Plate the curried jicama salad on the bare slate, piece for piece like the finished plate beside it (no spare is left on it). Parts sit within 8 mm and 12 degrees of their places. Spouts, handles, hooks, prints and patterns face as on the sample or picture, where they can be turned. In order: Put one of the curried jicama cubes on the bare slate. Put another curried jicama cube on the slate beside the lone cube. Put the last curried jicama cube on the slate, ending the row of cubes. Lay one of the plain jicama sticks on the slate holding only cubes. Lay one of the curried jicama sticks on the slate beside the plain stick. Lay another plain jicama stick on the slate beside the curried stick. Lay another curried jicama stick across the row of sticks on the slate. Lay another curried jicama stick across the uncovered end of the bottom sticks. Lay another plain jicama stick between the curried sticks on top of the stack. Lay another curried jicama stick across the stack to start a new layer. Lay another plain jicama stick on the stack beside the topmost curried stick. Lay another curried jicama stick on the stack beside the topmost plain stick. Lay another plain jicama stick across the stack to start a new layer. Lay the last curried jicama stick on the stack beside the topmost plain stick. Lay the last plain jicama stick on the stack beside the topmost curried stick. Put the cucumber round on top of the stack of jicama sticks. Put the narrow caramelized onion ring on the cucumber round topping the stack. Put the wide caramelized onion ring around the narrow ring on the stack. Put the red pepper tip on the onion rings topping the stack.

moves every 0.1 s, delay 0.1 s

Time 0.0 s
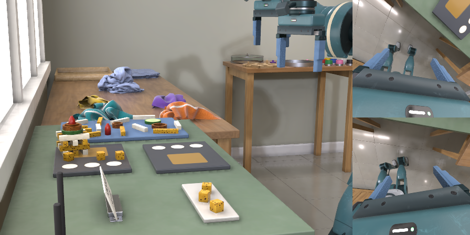C511 R568522618500600500447500585110e588478690 L574532551499600500446500584110e628484500

hold
B501499500
B505495499
B511489497
B516484496
B521479495
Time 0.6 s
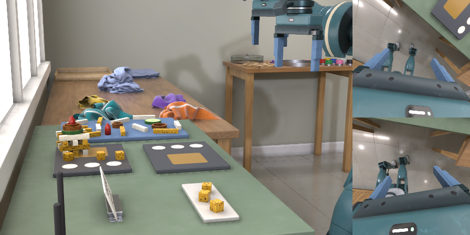C511 R564522619499600500447500585110e583478692 L570532552499600500446500584110e622484501

B525475493
B528471492
B531468492
B534466491
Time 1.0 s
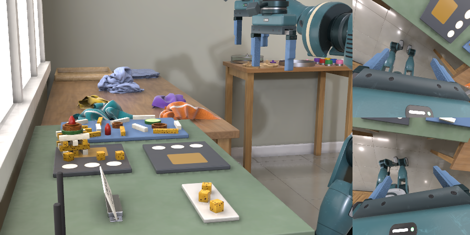C511 R549522625500600500449500586110e568478697 L553532558499600500448500585110e604484506

B536464491
B537463490
B537462490
B536463490
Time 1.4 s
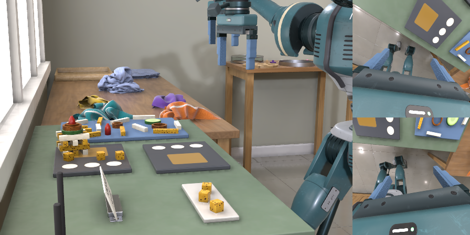C511 R529522634500600500452500587110e550478705 L531532566499600500450500587110e580484513

B534465491
B532468492
B530470493
B526474493
